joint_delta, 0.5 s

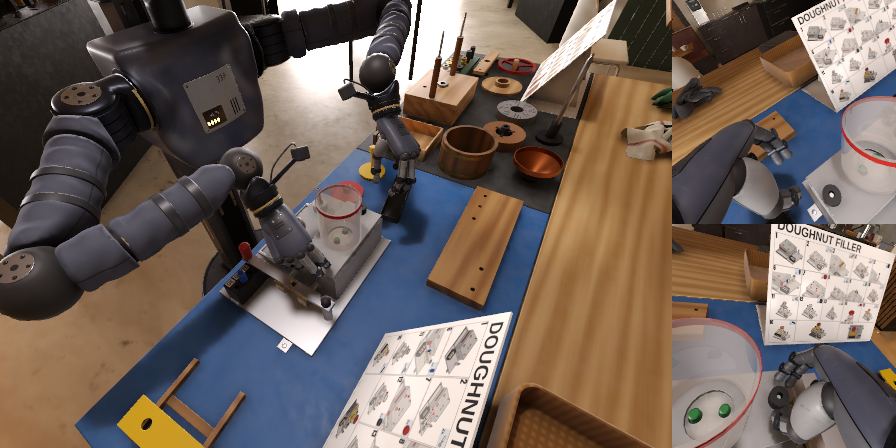R joints 78 45 -88 131 39 -91 121, 486 -118 112, 16 30 -94, 87 -49 0, 33, tips 10 24 123, 26 72 125, 6 73 125, -10 41 59, -22 40 53. L joints 100 50 -100 119 66 -54 76, 517 90 169, -5 -31 -95, -98 18 0, 35, tips 15 -22 124, 23 -72 125, 6 -72 125, -10 -40 66, -22 -39 60. Torso joints 623. Base. Camera 762 -371 625, -43 50 -75, 80 60 -5

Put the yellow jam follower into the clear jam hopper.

R553498550508584462478502t504497501i498500500m500499500r500499506l502499505 L501500500500501500500500t500500500i500501499m500500500r500500500l501500499 B500500500
